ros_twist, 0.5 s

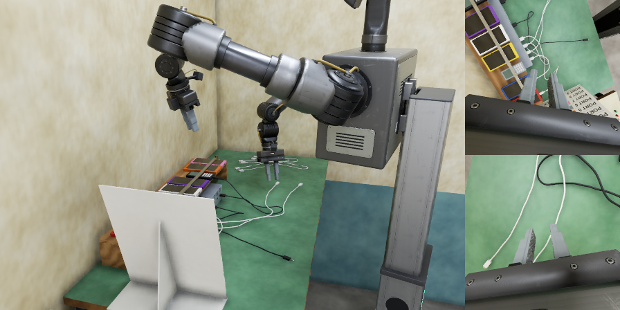R 468 -292 93, -23 19 -95, 63 78 1, 26. L 528 185 423, -13 -29 -95, -91 41 0, 20. Base. Camera -182 1120 732, 49 -81 -33, -86 -52 0

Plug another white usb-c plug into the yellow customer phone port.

right_twist: {linear: {x: 0.018, y: -0.132, z: -0.001}, angular: {x: 0.00, y: 0.00, z: 1.77}}
right_gripper: {position: 0.026}
left_twist: {linear: {x: 0.000, y: 0.000, z: 0.000}, angular: {x: 0.00, y: 0.00, z: 0.00}}
left_gripper: {position: 0.020}
cmd_vel: {linear: {x: 0.000, y: 0.000}, angular: {z: 0.000}}
